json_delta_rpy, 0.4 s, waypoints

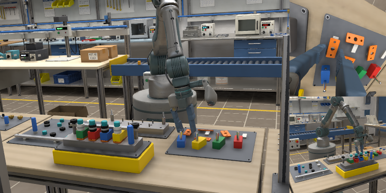R 499 177 28, 3 18 -98, 18 97 18, 34. Base. Camera 1765 273 496, -95 -20 -25, -19 98 -6

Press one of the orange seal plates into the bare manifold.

{"arm": {"position": {"x": 0.3, "y": -1.2, "z": -9.3}, "rotation": {"roll": 0.5, "pitch": 0.0, "yaw": 0.1}}, "base": {"forward": -0.1, "left": 0.0, "turn_left": 0.0}}
